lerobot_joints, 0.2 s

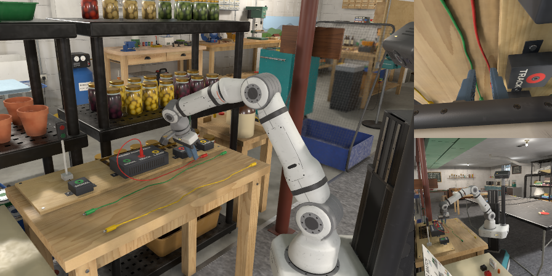R joints 37 28 88 -26 70 -71, 445 -411 38, -31 -29 -91, 69 -72 -1, 22. Torso joints 289. Base. Camera 406 851 592, -1 -94 -35, -100 0 3
{"j1.pos": 37.3, "j2.pos": 28.5, "j3.pos": 88.1, "j4.pos": -26.2, "j5.pos": 70.1, "j6.pos": -70.5, "grip.pos": 20, "t1.pos": 288.8, "forward.pos": 0.0, "left.pos": 0.0, "turn_left.pos": 0.0}

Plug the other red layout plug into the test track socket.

{"j1.pos": 37.7, "j2.pos": 29.1, "j3.pos": 89.5, "j4.pos": -26.6, "j5.pos": 68.1, "j6.pos": -69.8, "grip.pos": 20, "t1.pos": 288.8, "forward.pos": 0.0, "left.pos": 0.0, "turn_left.pos": 0.0}
